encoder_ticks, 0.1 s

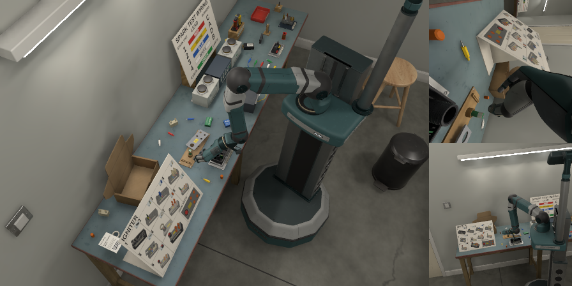R joints 37 67 122 -72 -57, 446 -312 96, 14 -73 -66, 99 10 10, 22, tips 15 21 125, 15 72 125, 6 44 74. Torso joints 791. Base. Camera 1123 410 1614, -42 -39 -82, -67 74 0
2465,2815,3440,1232,1399,22,15,21,125,15,72,125,6,44,74,791,0,0,2048

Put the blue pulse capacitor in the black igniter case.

2466,2815,3440,1232,1399,22,15,21,125,15,72,125,6,43,74,791,0,0,1970
